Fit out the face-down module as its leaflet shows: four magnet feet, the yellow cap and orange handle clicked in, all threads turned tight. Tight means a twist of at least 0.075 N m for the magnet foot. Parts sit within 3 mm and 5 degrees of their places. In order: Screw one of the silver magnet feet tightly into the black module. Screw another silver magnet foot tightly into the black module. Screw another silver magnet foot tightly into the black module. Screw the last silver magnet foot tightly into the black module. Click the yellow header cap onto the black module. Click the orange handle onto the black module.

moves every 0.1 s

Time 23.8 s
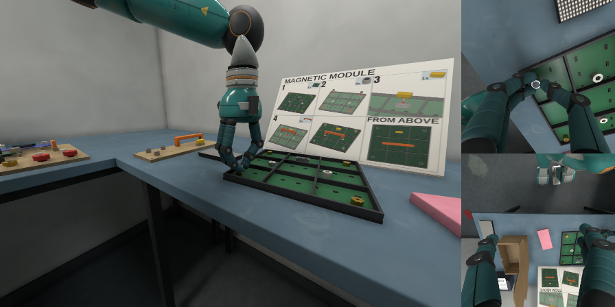C516 R558466247500600499416500554126t500425646i512574647m488574647e618427206 L506528326500600500591500542004t500511644i512489646m488490646e435444333 E533516

L501500499500555500500e500503501
L501500498501555500500
L500500498501555500500e500500500
L500500498500555500500
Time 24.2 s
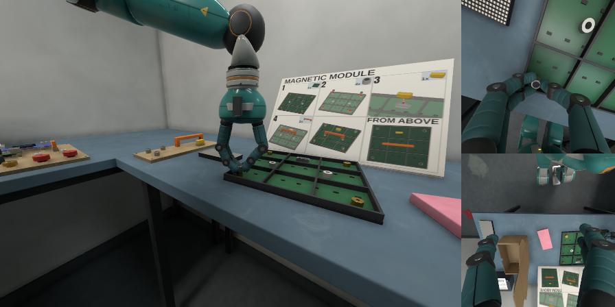C516 R558466247500600499416500554126t500425646i512574647m488574647e618427206 L506528325500600501592500461004t500511644i512489646m488490646e435445333 E533516

L500500499500555500500
L499500499500555500500
L499500499500555501500e499499500
L499500499500555501500
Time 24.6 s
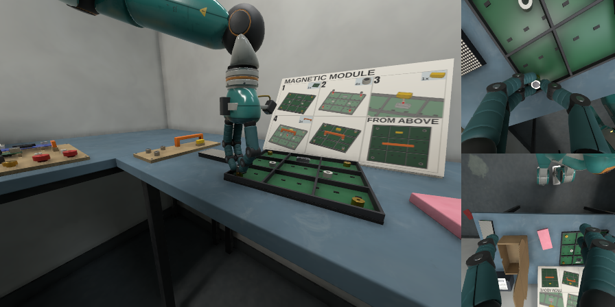C516 R558466247500600499416500554126t500425646i512574647m488574647e618427206 L506528324500600500535501406004t500511644i512489646m488490646e435446333 E533516

L499500499500555500500
L498500500500555500500
L498500500500554500500e498499499
L498500500500555500500
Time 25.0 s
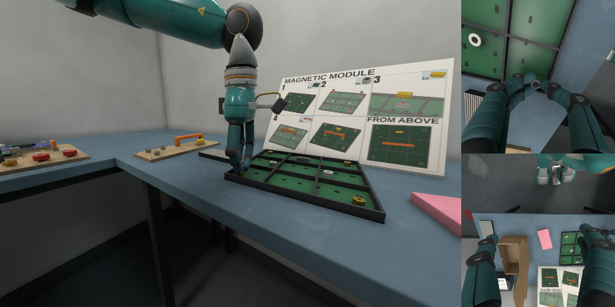C516 R558466247500600499416500554126t500425646i512574647m488574647e618427206 L505528324500600500455500411004t500511644i512489646m488490646e434447333 E533516

L498500501500555500500
L498500501500555501500
L499500501500555501500e500502501
L499500501500551500500
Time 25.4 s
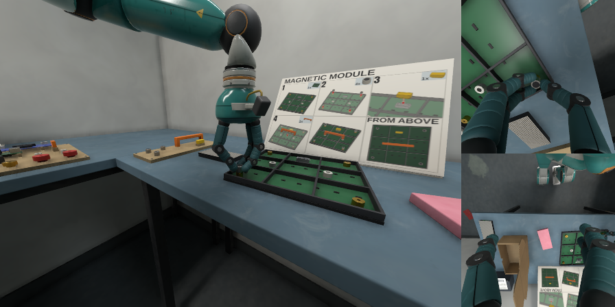C516 R558466247500600499416501554126t500425646i512574647m488574647e618427206 L504528325500600500404500472004t500511644i512489646m488490646e433449333 E533516

L500500501500533500500
hold
L500500500500502500500t500492496i500508497m500506498
Lt500494498i500506498m500504499
Lt500495498i500505499m500503499
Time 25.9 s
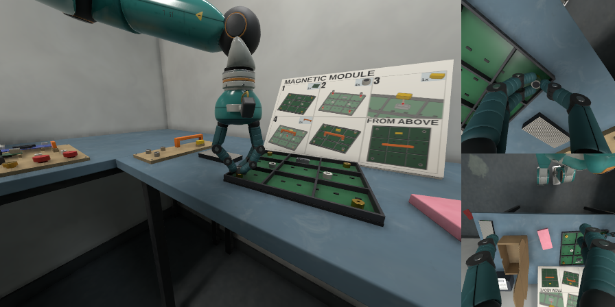C516 R558467247500600499416500554126t500425646i512574647m488574647e618427206 L504529325500600500400500491005t500511644i512489646m488490646e432450333 E533516

Lt500498499i500502499m500501499
L500499500500498500500t500501500i500499500m500499500
L500499500500494500500t500502500i500498500m500498500
L500500500500487500500t500503500i500497500m500497500
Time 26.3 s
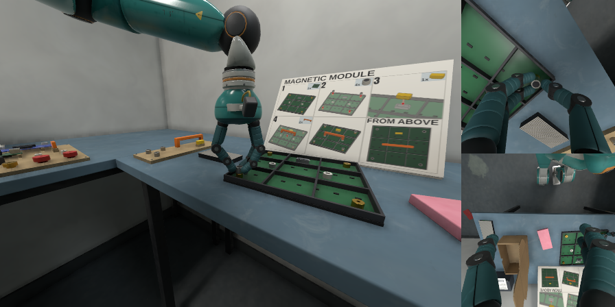C516 R558467247500600499416500554126t500425646i512574647m488574647e618427206 L504529325500600500401500485009t500513645i512487646m488488646e432449333 E533516

L500500499500469500500t500503500i500496500m500496500e502496499
L501500499500452500500
L502499499500445500500
L502499499500444500500t500502500i500498500m500498500e503497500
